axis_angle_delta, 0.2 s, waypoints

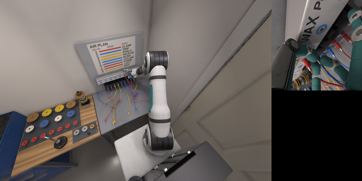R 757 -153 200, 69 33 -64, -71 49 -51, 10, tips 0 -9 129, 89 -29 145, 10 10 132, -10 12 132, -89 -29 145. Base. Camera 11 151 880, 57 -29 -77, -45 -89 0

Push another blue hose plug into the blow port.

position: 0.4 -0.1 0.1; rotation: -0.10 -0.83 -0.55 0.2; gripper: 0.0; thumb: 0.0 0.3 -0.2; index: 0.1 0.0 0.0; middle: -0.7 -0.5 -0.5; ring: 0.6 -0.7 -0.5; little: -0.1 -0.1 0.0
base: 0.0 0.0 0.0
